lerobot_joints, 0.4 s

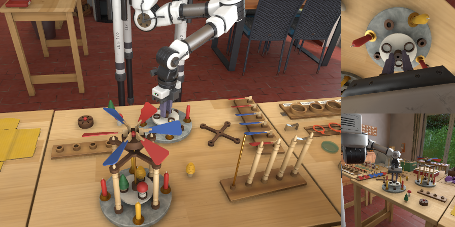R joints -77 104 101 129 85 73 79, 600 93 68, 0 0 -100, -78 63 0, 21. Torso joints 653. Base. Camera 1466 88 703, -80 2 -59, -1 100 5
{"j1.pos": -77.4, "j2.pos": 104.3, "j3.pos": 100.7, "j4.pos": 129.3, "j5.pos": 85.5, "j6.pos": 72.6, "j7.pos": 79.2, "grip.pos": 19, "t1.pos": 652.6, "forward.pos": 0.0, "left.pos": 0.0, "turn_left.pos": 0.0}

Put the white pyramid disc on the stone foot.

{"j1.pos": -77.2, "j2.pos": 103.9, "j3.pos": 101.3, "j4.pos": 129.2, "j5.pos": 86.1, "j6.pos": 72.3, "j7.pos": 79.0, "grip.pos": 10, "t1.pos": 652.6, "forward.pos": -0.1, "left.pos": 0.0, "turn_left.pos": 0.0}
